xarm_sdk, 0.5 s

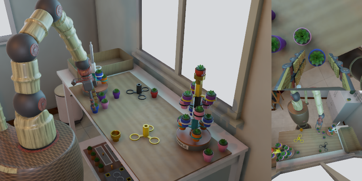R 498 137 63, 9 -10 -99, -71 -70 1, 65. Base. Camera -475 -963 992, 68 54 -50, 62 -79 -2
arm.set_servo_cartesian([498.2, 137.2, 63.2, 179.4, -7.8, -45.1])
arm.set_gripper_position(418)
base.move(0.0, 0.0, 0.0)

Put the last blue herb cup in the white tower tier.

arm.set_servo_cartesian([496.6, 136.5, 60.7, 179.4, -7.9, -45.1])
arm.set_gripper_position(288)
